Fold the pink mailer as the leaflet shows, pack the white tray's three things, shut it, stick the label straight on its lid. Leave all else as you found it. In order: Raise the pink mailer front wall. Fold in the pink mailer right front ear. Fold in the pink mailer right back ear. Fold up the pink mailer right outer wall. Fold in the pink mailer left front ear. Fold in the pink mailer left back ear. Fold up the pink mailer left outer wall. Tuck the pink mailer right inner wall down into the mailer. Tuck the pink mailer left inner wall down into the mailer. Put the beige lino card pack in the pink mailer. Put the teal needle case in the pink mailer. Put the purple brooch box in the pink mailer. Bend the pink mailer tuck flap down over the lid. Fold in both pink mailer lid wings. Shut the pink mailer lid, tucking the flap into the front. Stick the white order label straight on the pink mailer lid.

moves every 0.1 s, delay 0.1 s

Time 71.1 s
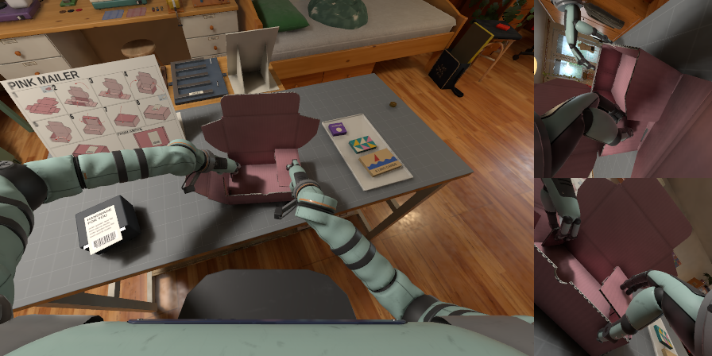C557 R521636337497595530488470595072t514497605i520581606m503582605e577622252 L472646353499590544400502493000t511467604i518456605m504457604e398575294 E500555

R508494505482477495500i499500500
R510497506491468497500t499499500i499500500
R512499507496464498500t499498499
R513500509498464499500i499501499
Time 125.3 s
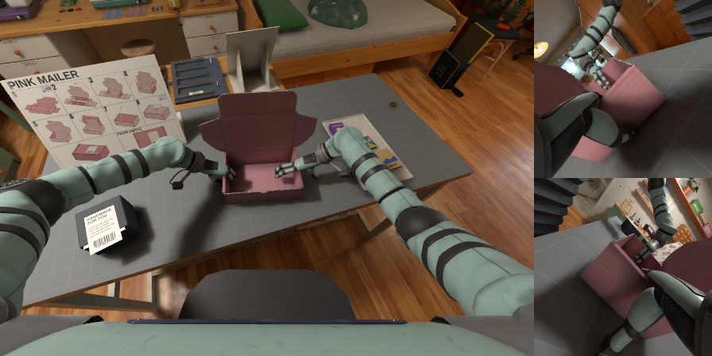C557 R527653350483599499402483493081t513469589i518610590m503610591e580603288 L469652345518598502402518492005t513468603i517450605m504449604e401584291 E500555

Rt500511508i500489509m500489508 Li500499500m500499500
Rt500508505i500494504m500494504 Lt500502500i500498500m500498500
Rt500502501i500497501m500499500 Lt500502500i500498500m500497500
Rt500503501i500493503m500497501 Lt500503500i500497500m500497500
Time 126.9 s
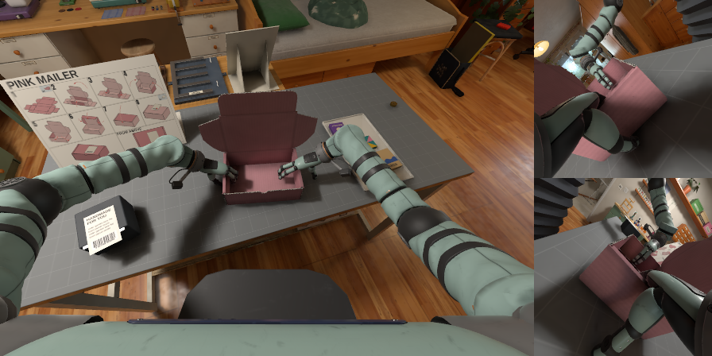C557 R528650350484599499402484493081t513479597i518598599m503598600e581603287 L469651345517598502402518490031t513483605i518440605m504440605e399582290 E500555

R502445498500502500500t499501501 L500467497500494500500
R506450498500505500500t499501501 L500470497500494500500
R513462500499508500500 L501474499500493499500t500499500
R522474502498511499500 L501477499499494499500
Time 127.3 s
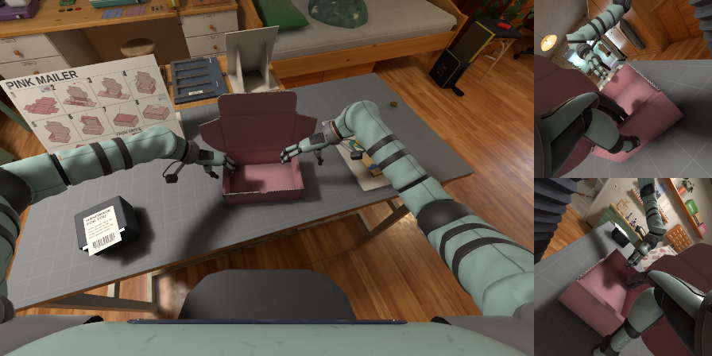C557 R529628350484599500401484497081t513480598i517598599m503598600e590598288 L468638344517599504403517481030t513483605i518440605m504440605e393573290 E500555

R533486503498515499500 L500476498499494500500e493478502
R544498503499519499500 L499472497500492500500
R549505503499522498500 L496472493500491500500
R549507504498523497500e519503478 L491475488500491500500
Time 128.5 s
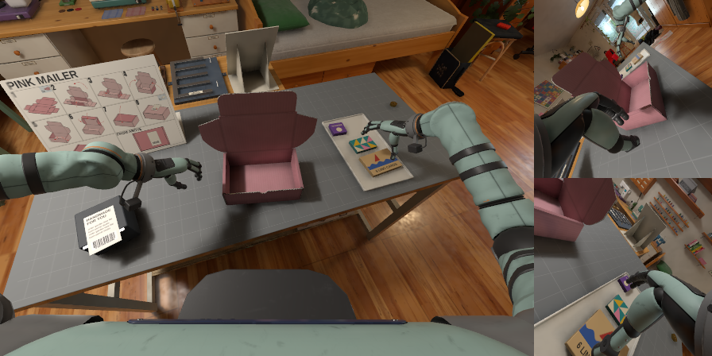C557 R591627365497600502449496586081t513481599i517598599m503598600e613592273 L450622326514598511420518442030t513482605i518440605m504440605e373550269 E500555

R520525508500509498500 L486504483500496500500
R510526503500504498500 L487503486499497500500
R503520500 L491501490499498500500
R500509500
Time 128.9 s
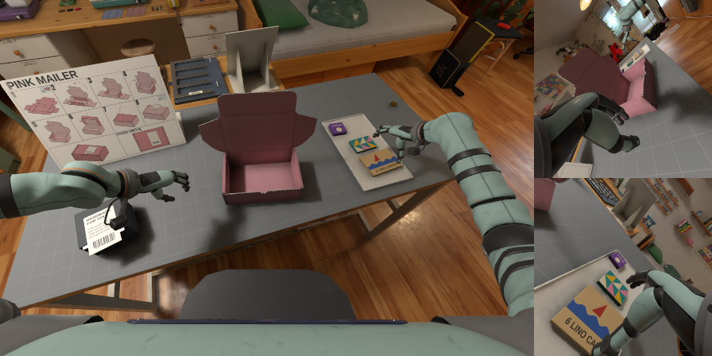C557 R601638369499600502463498593081t513481599i517598599m503598600e610594274 L443624319514598511424518437030t513482605i518440605m504440605e370549260 E500555

hold
R499499499
L500499499
R501502498i500499500
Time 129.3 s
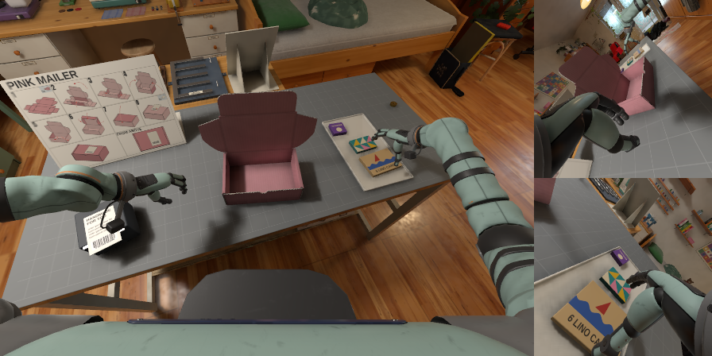C557 R601640369500600502463498593081t513481599i517598599m503598600e609595274 L443624318513598511425518437030t513482605i518440605m504440605e370548259 E500555

R503509496500501500500
R504515496
R504518496
R503519497
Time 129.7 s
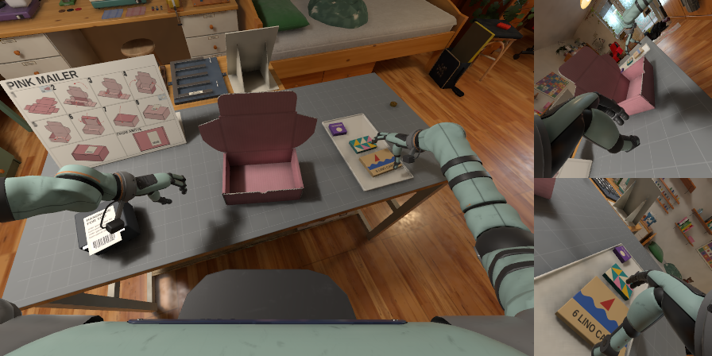C557 R602645368500600502463498593081t513481599i517597599m503598600e609596274 L442624318513598511425517437030t513482605i518440605m504440605e370548259 E500555

R502517498
R501511498
R500507498m500499501
hold
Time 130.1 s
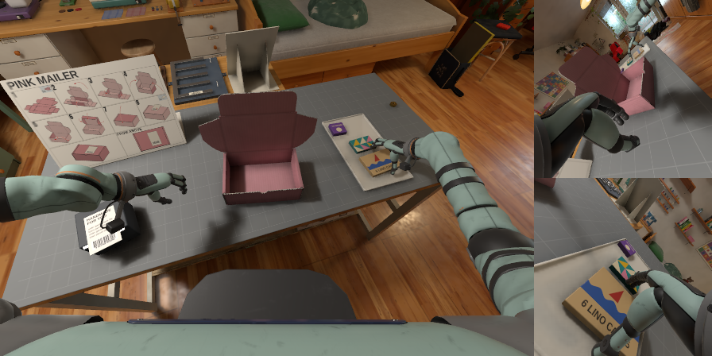C557 R603651368499600504463496593081t513481599i517597599m504600599e607598274 L443624318514598511425518437030t513482605i518440605m504440605e370548260 E500555

Rm500497502
Rm500496503
Rt500505503i500497502m500494504
R500505499t500511505i500492505m500489506
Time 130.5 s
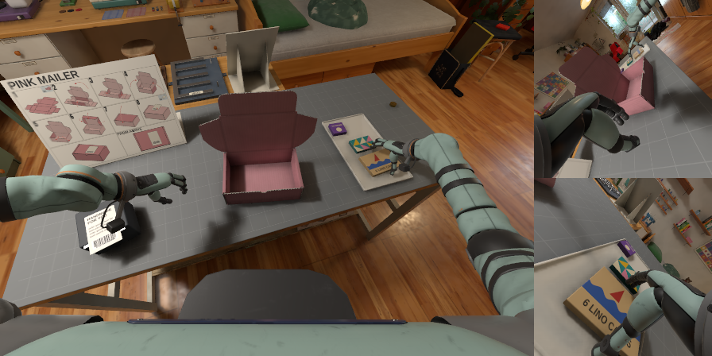C557 R603651368499600505464495593081t513481599i517597599m503600599e607599274 L443625318514598511425518437030t513482605i518440605m504440605e370548260 E500555

Ri500491506m500488506
Rt500511503i500490504m500487505
Rt500510502i500488502m500486504
Rt500505501i500490501m501485504
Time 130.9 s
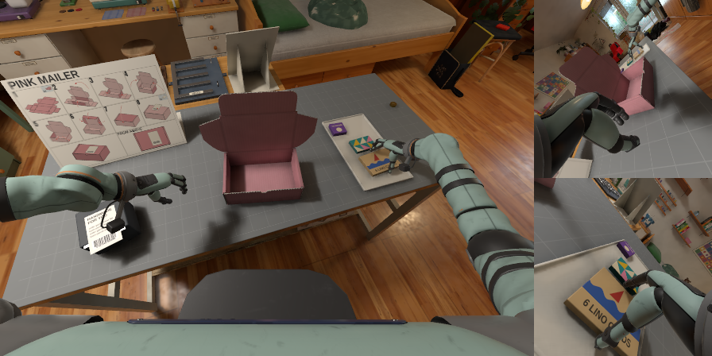C557 R603651369499600506464495593081t513492604i517588605m503598602e607599274 L443625319514598511425518437030t513482605i518440605m504440605e370548260 E500555

Rt500493498i500501500m501486504
hold
hold
Rt500498499
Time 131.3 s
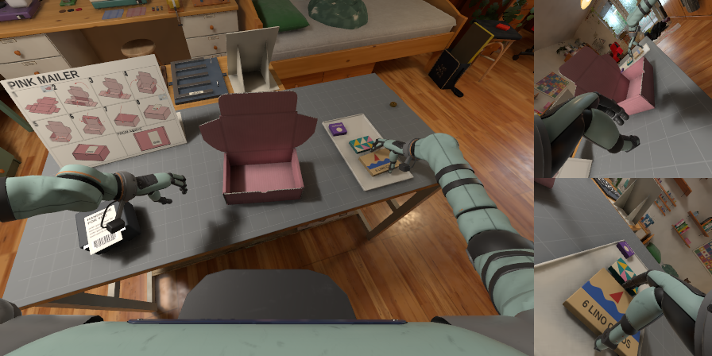C557 R603650369499600506464494593081t513488602i518587605m503597602e607599274 L443625318514598511425518437030t513482605i518440605m504440605e370548260 E500555

hold
Rt500506502i500498501m500497501
Rt500511503i500495501m500496501
Rt500514504i500492502m500493502
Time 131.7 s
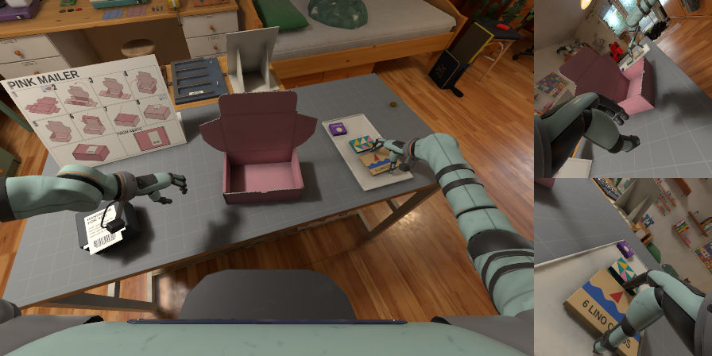C557 R603650369499600506464494593081t513487602i517586605m503597602e607599274 L443625318514598511425518437030t513482605i518440605m504440605e370548260 E500555

hold
Ri500492502
hold
Rt501512503i500489502m501488505
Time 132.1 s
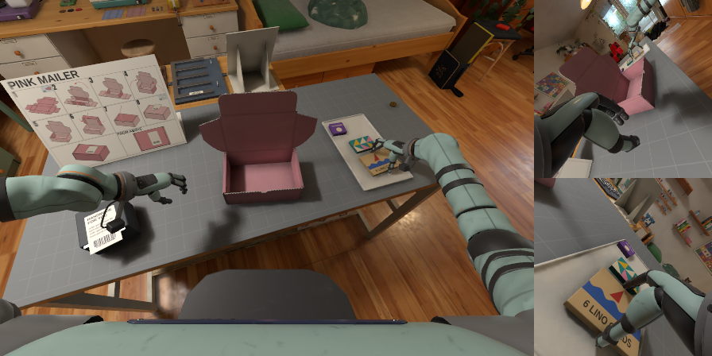C557 R603651368499600505464495593081t512492604i518585606m503598601e607599274 L443624318514598511425518437030t513482605i518440605m504440605e370548260 E500555

hold
hold
hold
R501503498t500506502i500495501m500495502
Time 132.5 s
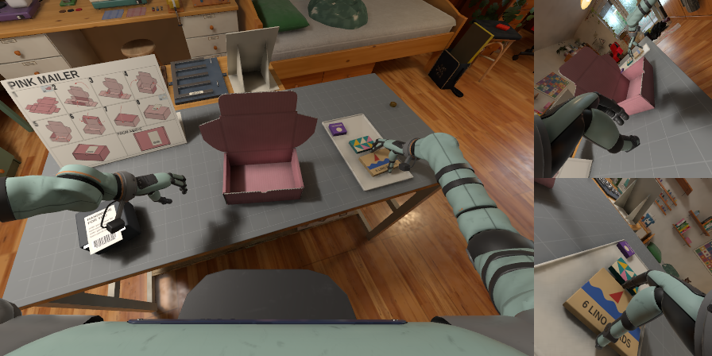C557 R603650369499600505464495593081t512491604i518584606m503598602e607598274 L443625318514598511425518437030t513482605i518440605m504440605e370548260 E500555

R501499497t500499500i499500500m500500499
R501499497i500501500m500502499
R501499498t500498500i500501500m500503499
R501500498t500498500i500501500m500502499
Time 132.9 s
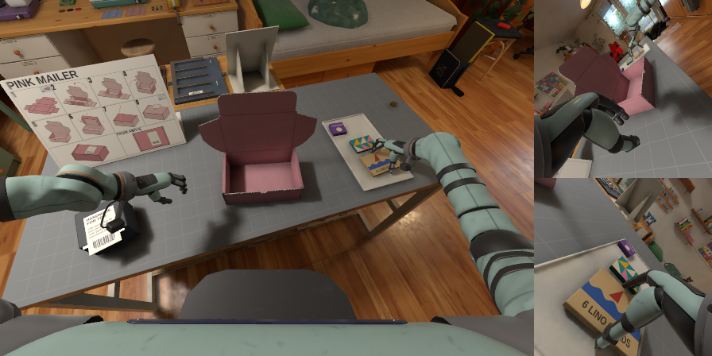C557 R603650367499600503463497593081t512490603i518587605m503600601e607598273 L442624318513598511425517437030t513482605i518440605m504440605e370548259 E500555

R500503498
R500505499m500501499
R500506499
Rm500499500
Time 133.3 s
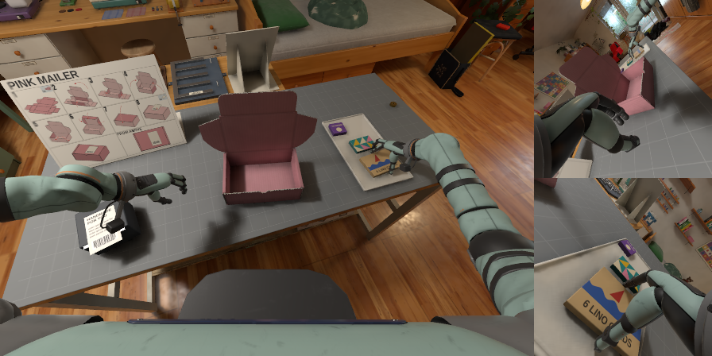C557 R603651368499600504464496593081t512489603i518587605m503603598e607599274 L443624318514598511425518437030t513482605i518440605m504440605e370548260 E500555

Rt500499500
hold
Rm500498502
Rt500501500m500497503
R500499500
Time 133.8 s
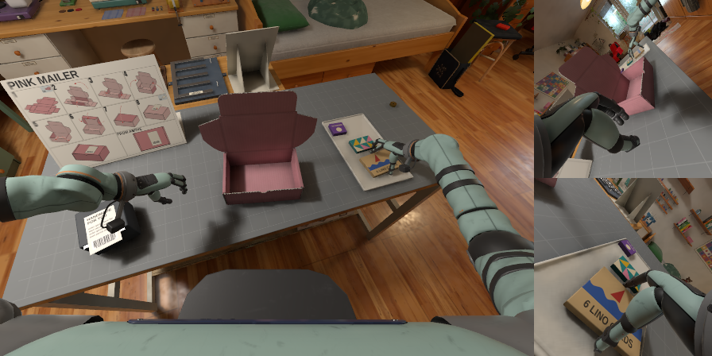C557 R603651368499600504464496593081t512488603i518587605m503603598e607599274 L443624318514598511425518437030t513482605i518440605m504440605e370548260 E500555

R500495500m500497503
R500492500m500497503
R500489500m500497502
Rm500499500
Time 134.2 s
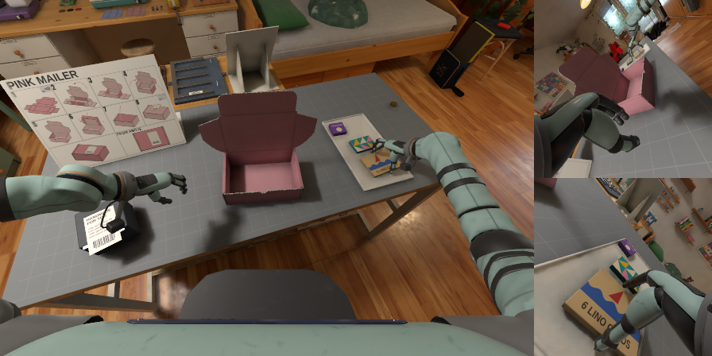C557 R603649367500600502463498593081t512489603i518587605m503600601e608597273 L442624318513598511425517437030t513482605i518440605m504440605e370548259 E500555

Rt500498499i500504498m500498500
Rm500497501
R500498499m500495502
Rt501502501i501500500
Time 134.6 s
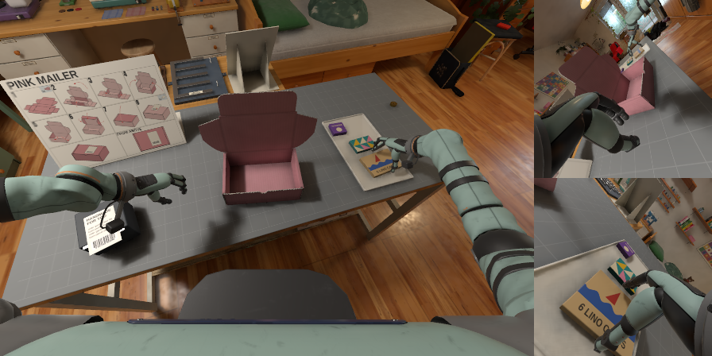C557 R603648367500600502463498593081t512487602i518588605m503597602e608597273 L442624318513598511425518437030t513482605i518440605m504440605e370548259 E500555

R500498499500499500500t501503502i501500500m501494503
R499498499500498500500i500501500
Rm500495502
Rt500503501i499499500m500499500
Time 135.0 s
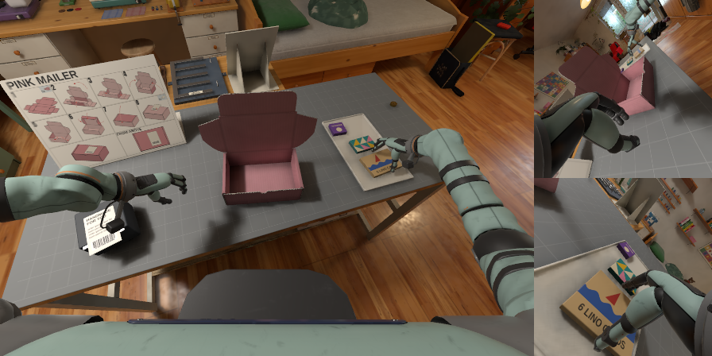C557 R603648367500600502462498592081t513490603i518587605m504591605e608597273 L442624318513598511425517437030t513482605i518440605m504440605e370548259 E500555

Rt500501500i500501500m500498500
Ri500501500
hold
hold
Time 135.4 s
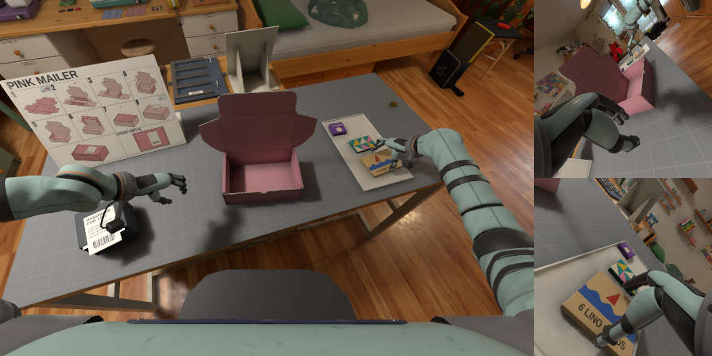C557 R603648367500600502462498592081t513491604i518588605m504588605e608597273 L442624318513598511425517437030t513482605i518440605m504440605e370548259 E500555

R500498498
hold
R500498498
hold
hold
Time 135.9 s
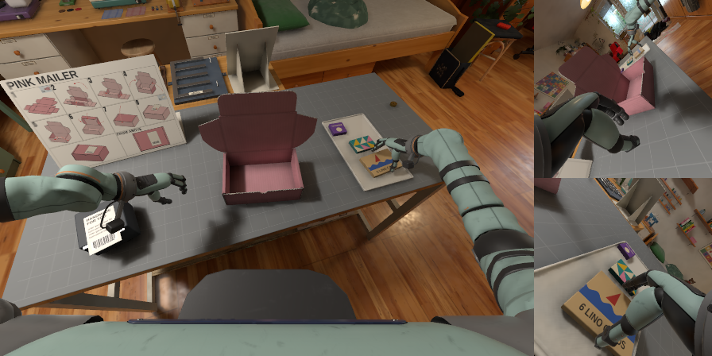C557 R603648367500600502462498592081t513491603i518587605m504588605e608597273 L442624318513598511425517437030t513482605i518440605m504440605e370548259 E500555

hold
Rt500495498i500505497m500505498
hold
Rm500504499
Ri500504498
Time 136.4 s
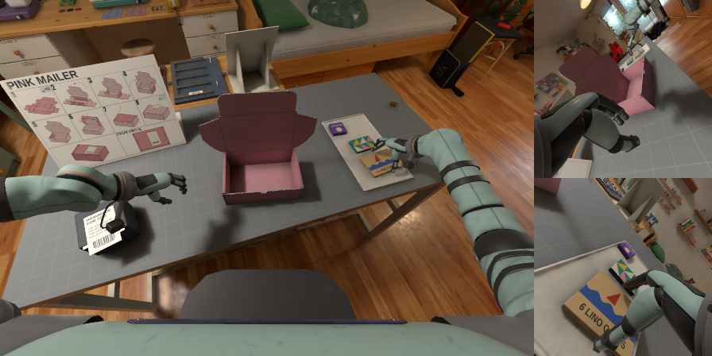C557 R603648367500600502462498592081t513487602i518589604m504592603e608597273 L442624318513598511425517437030t513482605i518440605m504440605e370548259 E500555

hold
R500499499
R500503499
R500507499
R500508499
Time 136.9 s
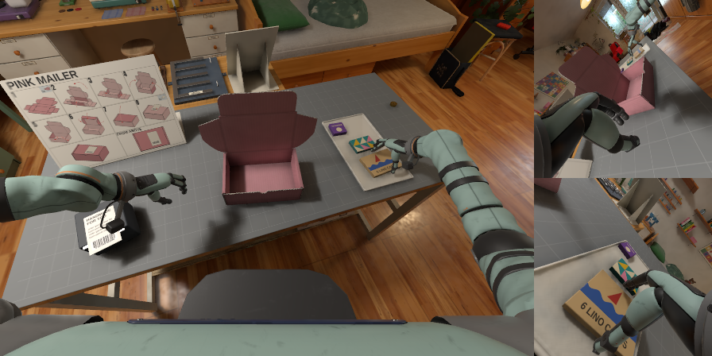C557 R603650367500600502462498592081t513486602i517589604m504593603e608598273 L442624318513598511425517437030t513482605i518440605m504440605e370548259 E500555

R500507499
R500504499
hold
Ri500504498
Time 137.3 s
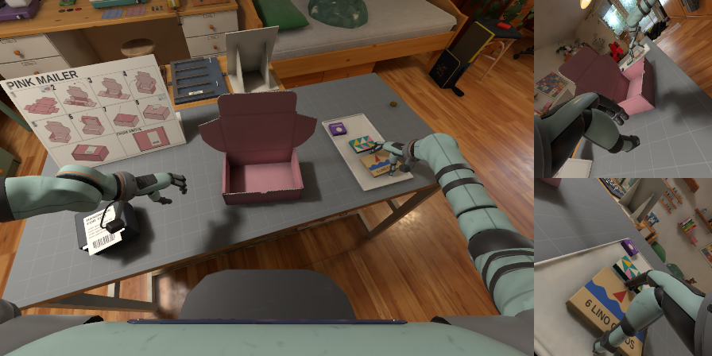C557 R603652367500600502462498592081t513486602i517590604m504593603e607598273 L442624318513598511425517437030t513482605i518440605m504440605e370548259 E500555

Ri500504497
Rt500503501i500499500m500497501
Rt500508503m500491502
Rt500511503m500488502
Rt500498500m500490501
Rt500499500i500499501m500499500
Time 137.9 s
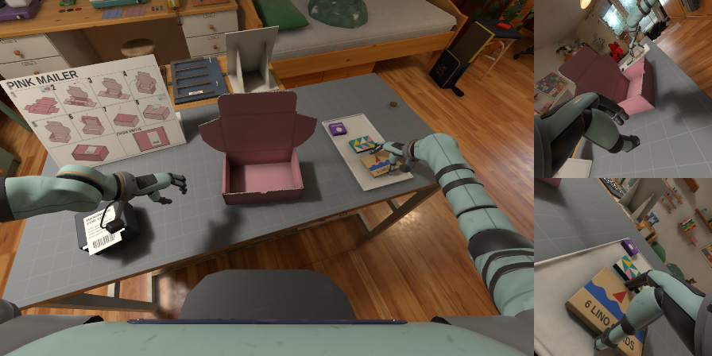C557 R603652367500600502462498592081t513490603i517588605m504585605e607598274 L442624318513598511425517437030t513482605i518440605m504440605e370548259 E500555

Rt500505501i500496501
Rt500513503i500494502
Rt500516503i500492502m500497500
Rt500513503
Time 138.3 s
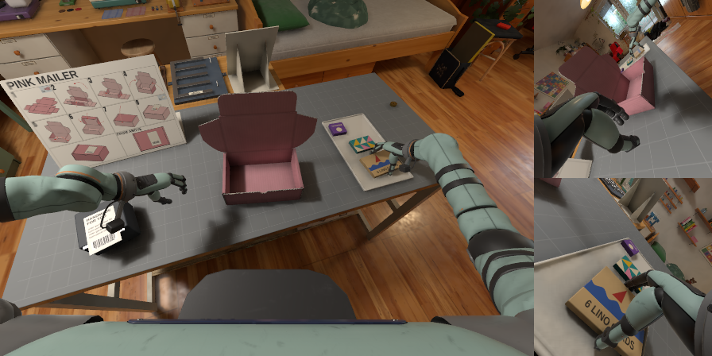C557 R603652367500600502462498592081t513491603i517586605m504585605e607598274 L442624318513598511425517437030t513482605i518440605m504440605e370548259 E500555

Rt500515504i500487502m500491500
hold
hold
Ri500491501m500494500
R501498499
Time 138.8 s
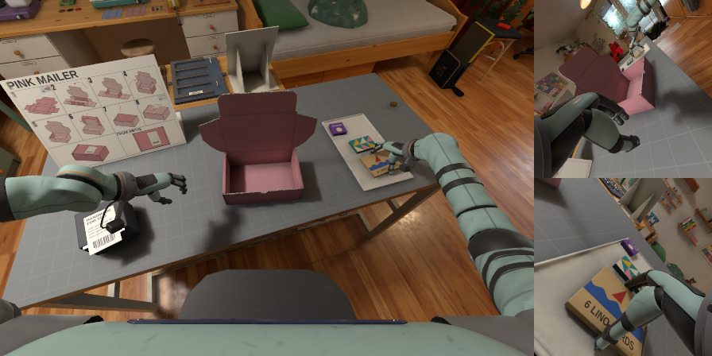C557 R603652367500600502462498592081t513489603i517583605m504583605e607598274 L443624318513598511425518437030t513482605i518440605m504440605e370548259 E500555

R501491499
R500481499
R499467499501499500500
R497457498500497500500
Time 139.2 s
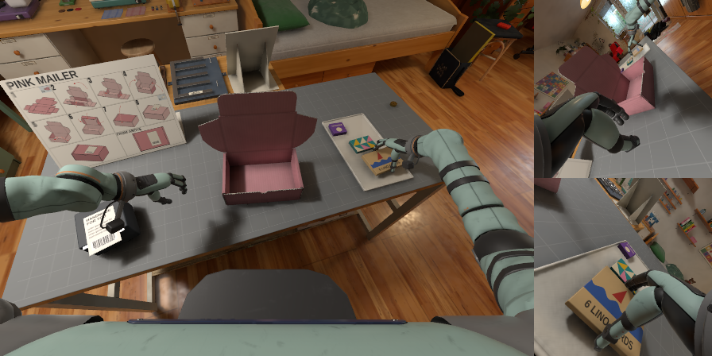C557 R603646367500600502462498592081t513489603i518584605m504584605e608597273 L442624318513598511425517437030t513482605i518440605m504440605e370548259 E500555

R491456496500494500500
R484461494500490501500
R475470491500487501500
R466479489500485500500
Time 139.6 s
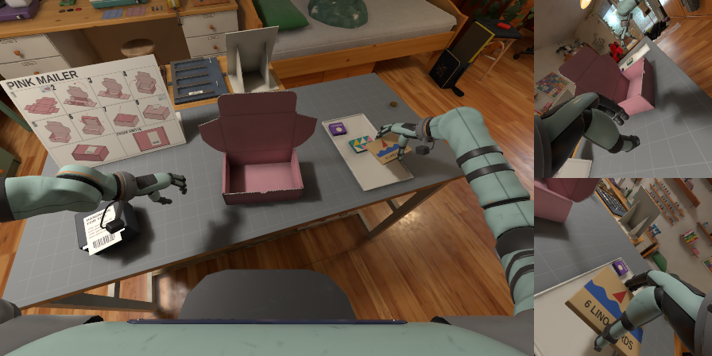C557 R598629365500600502451498587081t513489603i518584605m504584605e614592272 L442624318513598511425517437030t513482605i518440605m504440605e370548259 E500555

R458488486499481500500e495503504
R451495483499477501500
R447499483499475501500
R446500483499474501500
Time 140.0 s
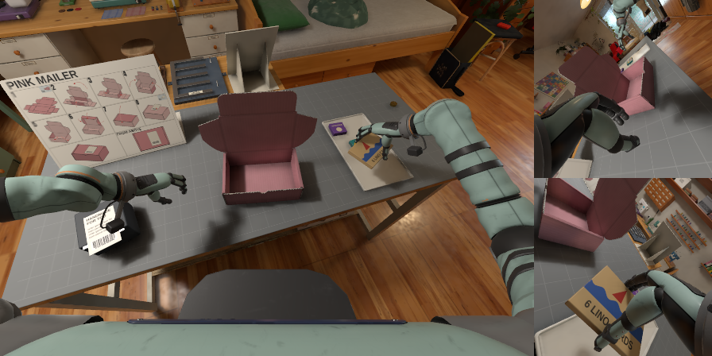C557 R575625358500600502424499565081t513489603i518584605m504584605e612593274 L442624318513598511425517437030t513482605i518440605m504440605e370548259 E500555

R445500485500473501500
R445500487500473501500
R445500488499473501500
R444500490499474500500e470503524
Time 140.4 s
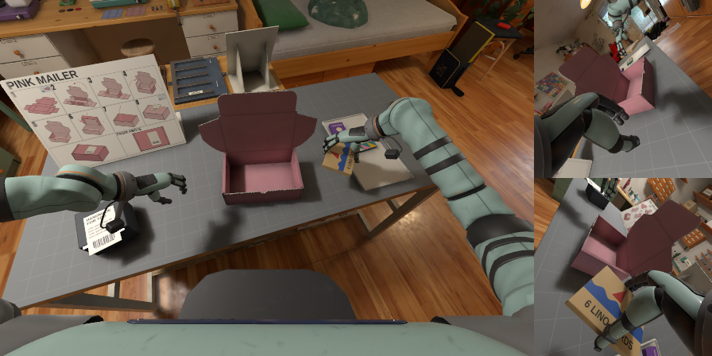C557 R551626352499600501404499529081t513489603i518584605m504584605e604594282 L442624318513598511425517437030t513482605i518440605m504440605e370548259 E500555

R444500492500477500500
R444501493500479501500
R445502494500483501500
R446503496500487500500
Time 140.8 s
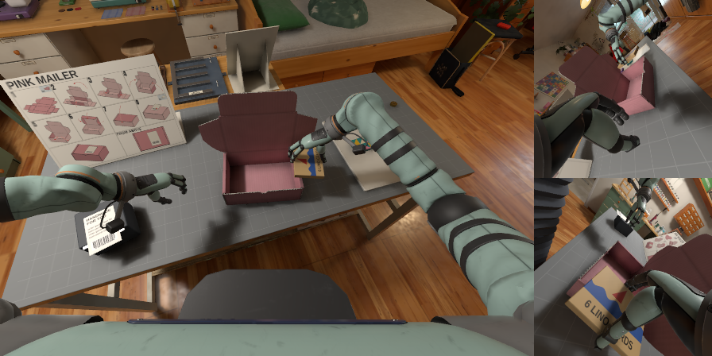C557 R526628349499600500400499498081t513489603i518584605m504584605e588595292 L443624318513598511425517437030t513482605i518440605m504440605e370548259 E500555

R448504498500492500500
R451505500
R461504501
R473503500
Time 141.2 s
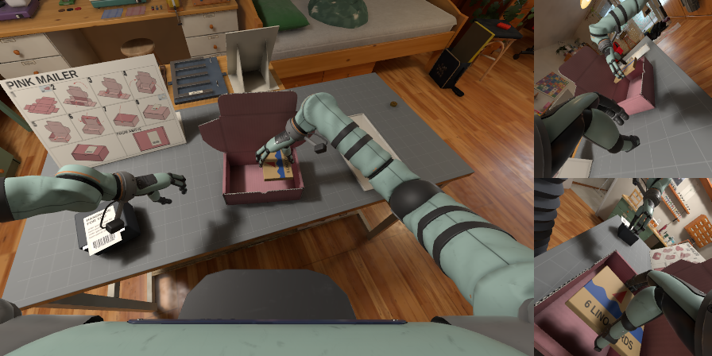C557 R505630349499600499400499490081t513489603i518584605m504584605e573594298 L443624318514598511425517437030t513482605i518440605m504440605e370548259 E500555

R486501500
hold
hold
hold
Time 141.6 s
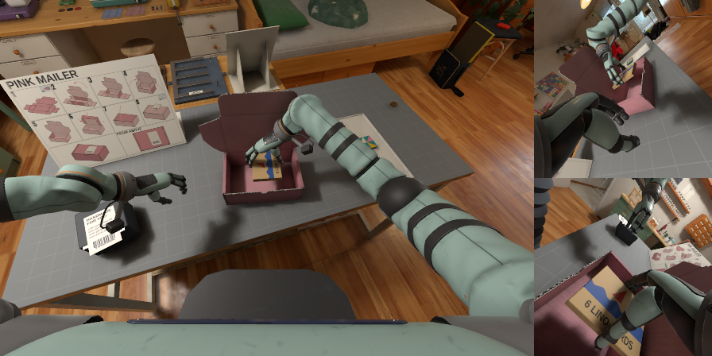C557 R501631350499600499400499491081t513489603i518584605m504584605e570594298 L443624318514598511425518437030t513482605i518440605m504440605e370548259 E500555

hold
hold
R501505499
R501513498
R502519498
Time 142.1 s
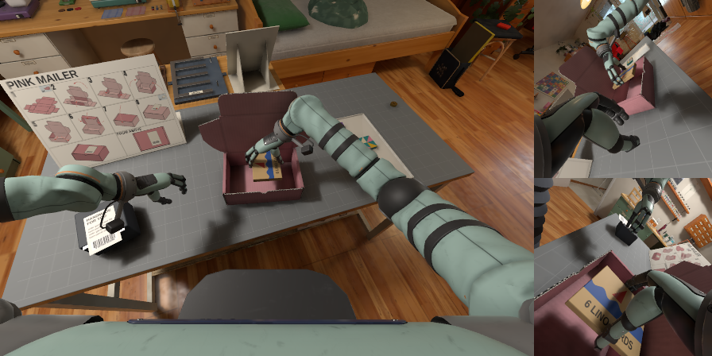C557 R501632350499600500400499491081t513489603i518584605m504584605e570594298 L443624318514598511425518437030t513482605i518440605m504440605e370548259 E500555

R502522499
R501523499
R501523499501501500500
R501521499
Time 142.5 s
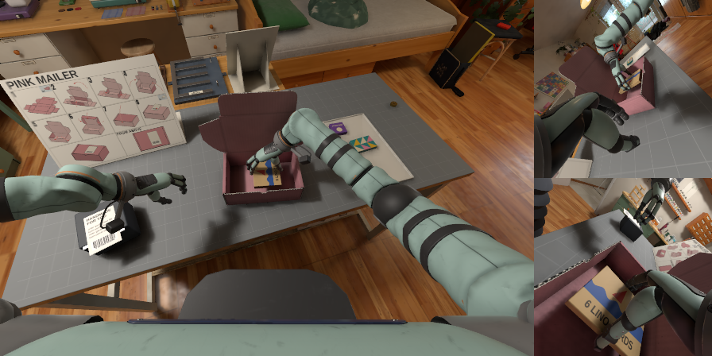C557 R501644350499600499400499491081t513489603i518584605m504584605e567598295 L443624318514598511425518437030t513482605i518440605m504440605e370548259 E500555

R501517499
R501513499
R501509498500500500500
R501503498
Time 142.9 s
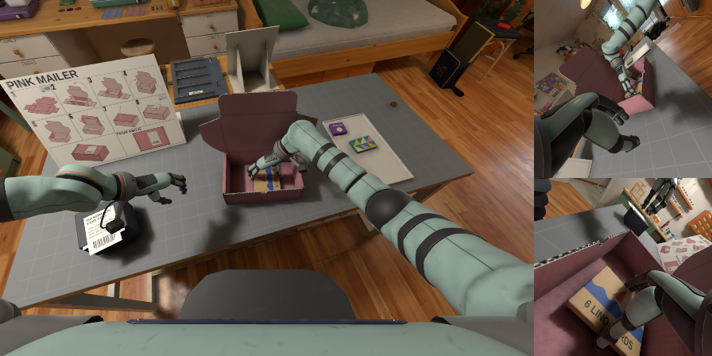C557 R501652350499600500400499491081t513489603i518584605m504584605e564599294 L443624318514598511425518437030t513482605i518440605m504440605e370548259 E500555

R501500499t501516504i499491502m500493501
hold
hold
R501498499
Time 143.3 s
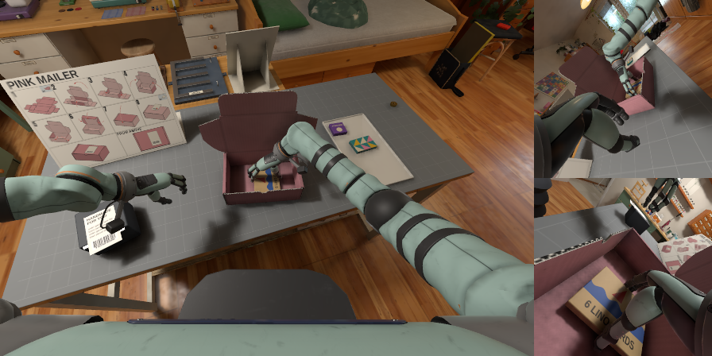C557 R501652350499600500400499491081t513489603i517584605m504584605e564599295 L443624318514598511425518437030t513482605i518440605m504440605e370548259 E500555

hold
R501499499
hold
R501498499500500500500
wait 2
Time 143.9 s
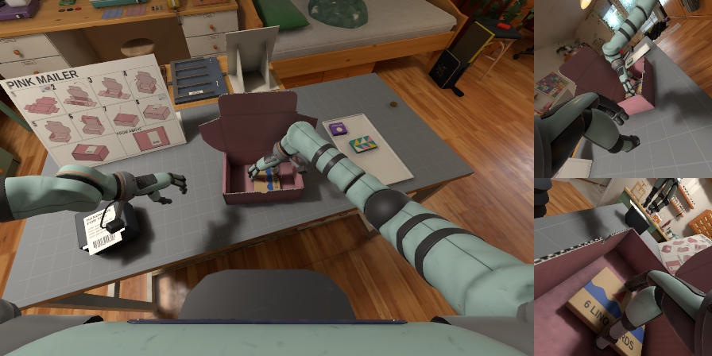C557 R501652350499600500400499491081t513489603i517584605m503584605e564599294 L443624318514598511425518437030t513482605i518440605m504440605e370548259 E500555

hold
Rt500515503
Rt500507502i500496501m500497500
Rt500499500i500501500m500501500
hold
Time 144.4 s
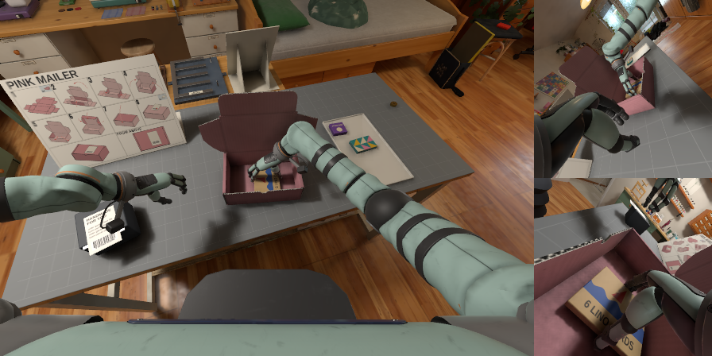C557 R501652350499600500400499491081t513489603i517584605m503584605e564599294 L443624318514598511425518437030t513482605i518440605m504440605e370548259 E500555

Rt500499499i500501500m500502500
Rt500498499i500501500m500502500
Rt500497498i500502499m500503500
Rt500494496i500508496m500509497
Rt500497498
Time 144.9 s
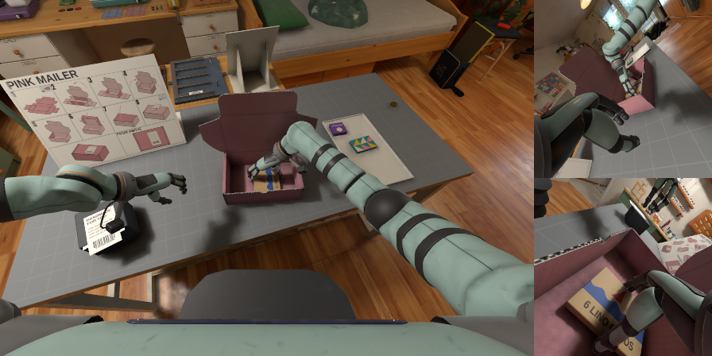C557 R501652350499600500400499491081t513486602i517587605m503587605e564599294 L443624318514598511425518437030t513482605i518440605m504440605e370548259 E500555

R501499499t501499500i501508496
Rt501501501i501505497
R501490499500500501500i501503498
R501478499i500503498
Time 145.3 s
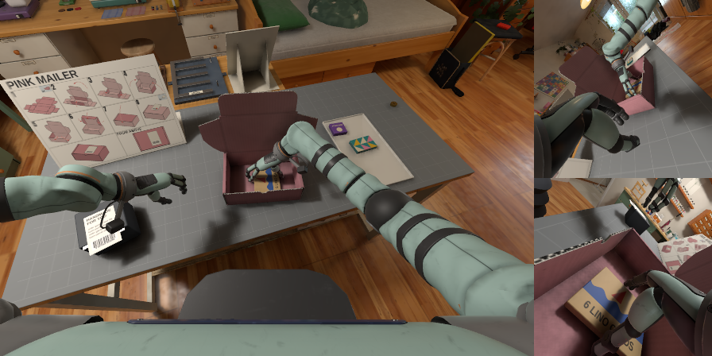C557 R501652350499600500400499491081t514483600i518592603m503595602e564599294 L443624318514598511425518437030t513482605i518440605m504440605e370548259 E500555

R501463499t499500500i500503498
R502449499i500503498
R506447498t499500500i500503498
R512454497i500503498
